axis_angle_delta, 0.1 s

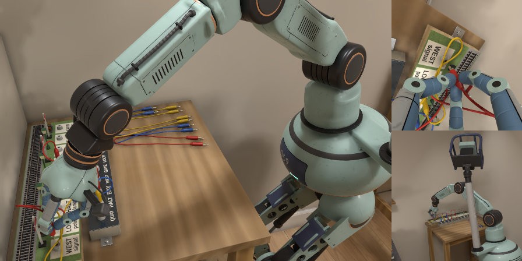R 673 221 98, 47 0 -88, 88 0 47, 6, tips 0 -10 145, 11 5 146, -10 4 145. Base. Camera 557 744 612, -24 -80 -55, -96 29 0

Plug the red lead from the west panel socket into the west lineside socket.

position: 0.0 0.0 -0.3; rotation: 0.58 -0.81 0.08 0.1; gripper: 0.0; thumb: 0.0 0.4 -0.2; index: -1.5 -0.6 -0.9; middle: 1.5 -0.3 -0.8
